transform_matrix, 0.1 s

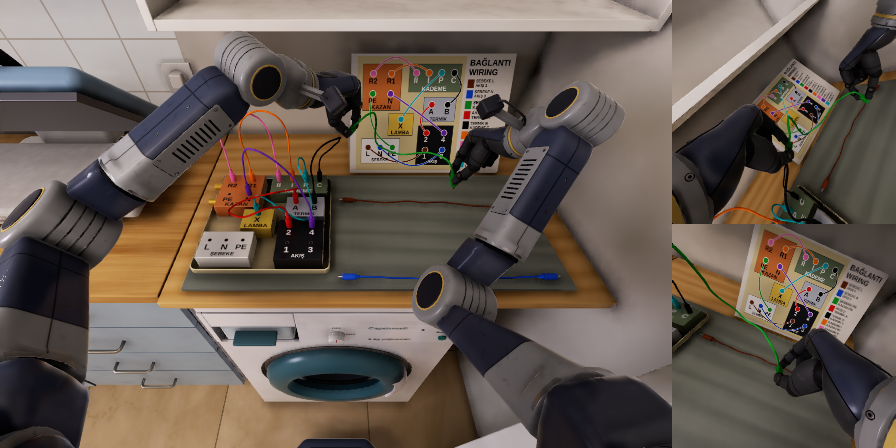R 598 -245 1057, 1 32 -95, 100 -5 -1, 1, tips 15 36 124, 16 58 127, 7 45 63, -10 43 56, -22 42 51. L 629 -28 1147, 26 -26 -93, -72 60 -36, 1, tips 14 -35 124, 16 -57 126, 7 -45 63, -10 -43 56, -22 -42 51. Base. Head 0 48. Camera 114 0 1450, 67 0 -75, 0 -100 0
right matrix: 0.050 0.999 0.008 0.598 0.945 -0.050 0.322 -0.245 0.322 -0.009 -0.947 1.057; gripper: 0.001; thumb: 0.015 0.036 0.124; index: 0.016 0.058 0.127; middle: 0.007 0.045 0.063; ring: -0.010 0.043 0.056; little: -0.022 0.042 0.051
left matrix: -0.649 -0.716 0.257 0.629 -0.760 0.596 -0.259 -0.028 0.032 -0.364 -0.931 1.147; gripper: 0.001; thumb: 0.014 -0.035 0.124; index: 0.016 -0.057 0.126; middle: 0.007 -0.045 0.063; ring: -0.010 -0.043 0.056; little: -0.022 -0.042 0.051
base: 0.000 0.000 0.000
head: 0.000 0.839

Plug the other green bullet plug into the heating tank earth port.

right matrix: 0.041 0.999 0.008 0.604 0.923 -0.041 0.383 -0.228 0.383 -0.008 -0.924 1.071; gripper: 0.000; thumb: 0.017 0.049 0.120; index: 0.018 0.044 0.122; ring: -0.011 0.042 0.056; little: -0.021 0.042 0.051
left matrix: -0.565 -0.802 0.194 0.625 -0.811 0.496 -0.310 -0.013 0.152 -0.332 -0.931 1.163; gripper: 0.000; thumb: 0.017 -0.049 0.120; index: 0.018 -0.043 0.121; ring: -0.011 -0.043 0.056; little: -0.021 -0.042 0.050
